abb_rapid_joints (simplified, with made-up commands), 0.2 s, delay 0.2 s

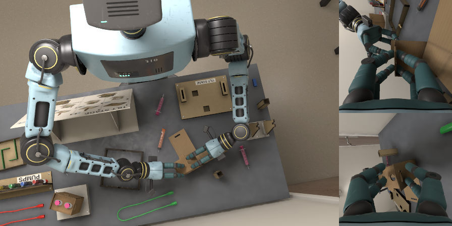R joints 64 27 -113 87 -3 8 -118, 416 79 887, 11 85 -51, -6 -50 -86, 40, tips 19 -28 131, 19 28 131, -19 30 131, -19 -28 131. L joints -20 24 -1 102 92 -61 -88, 387 141 899, 35 -86 -38, -15 35 -93, 0, tips 19 6 130, 19 -7 130, -19 -7 130, -19 6 131. Torso joints 814. Base. Camera 446 44 2101, -21 3 -98, 13 99 0
T_ROB_R: MoveAbsJ [63.9,27.0,-113.5,87.3,-3.3,8.3,-118.2], v10, fine, tool0;
T_ROB_R: g_MoveTo 39.8;
T_ROB_R: Set_thumb [18.6,-28.0,130.9];
T_ROB_R: Set_index [18.6,28.0,131.3];
T_ROB_R: Set_middle [-18.6,29.7,131.3];
T_ROB_R: Set_ring [-18.6,-27.9,130.9];
T_ROB_L: MoveAbsJ [-19.8,23.9,-0.6,101.9,92.1,-61.0,-88.1], v10, fine, tool0;
T_ROB_L: g_MoveTo 0.0;
T_ROB_L: Set_thumb [18.6,5.8,130.3];
T_ROB_L: Set_index [18.6,-7.4,130.3];
T_ROB_L: Set_middle [-18.6,-7.5,130.4];
T_ROB_L: Set_ring [-18.6,5.8,130.8];
Set_torso [813.7];
Set_base [0.0,0.0,0.0];

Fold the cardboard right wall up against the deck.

T_ROB_R: MoveAbsJ [60.0,34.4,-110.4,89.4,-5.8,14.4,-122.3], v150, fine, tool0;
T_ROB_R: g_MoveTo 40.2;
T_ROB_R: Set_thumb [18.6,-28.0,130.7];
T_ROB_R: Set_index [18.6,28.0,131.2];
T_ROB_R: Set_middle [-18.6,22.7,130.4];
T_ROB_R: Set_ring [-18.6,-28.2,130.8];
T_ROB_L: MoveAbsJ [-19.8,24.0,-0.8,102.7,91.6,-60.8,-87.2], v20, fine, tool0;
T_ROB_L: Set_thumb [18.6,-6.4,124.2];
T_ROB_L: Set_index [18.6,13.5,118.7];
T_ROB_L: Set_middle [-18.6,11.7,119.3];
T_ROB_L: Set_ring [-18.6,-17.0,116.9];
Set_base [-0.2,0.0,0.0];
